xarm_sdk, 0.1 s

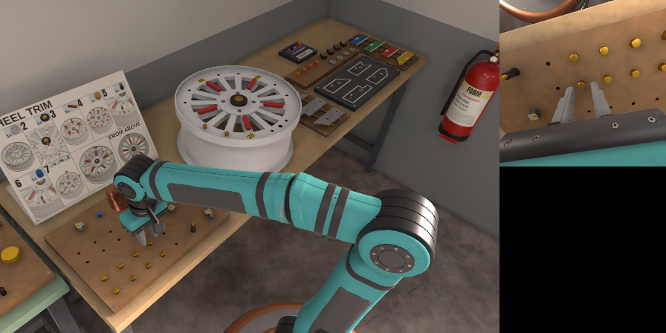R 479 175 38, 0 0 -100, -10 99 0, 28. Base. Camera -105 459 919, 48 -53 -70, -69 -72 8
arm.set_servo_cartesian([478.5, 174.8, 37.6, -179.8, 0.1, -174.2])
arm.set_gripper_position(214)
base.move(0.0, 0.0, 0.0)

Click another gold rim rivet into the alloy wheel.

arm.set_servo_cartesian([478.5, 174.1, 34.0, -179.9, 0.1, -174.3])
base.move(0.2, 0.0, 0.0)
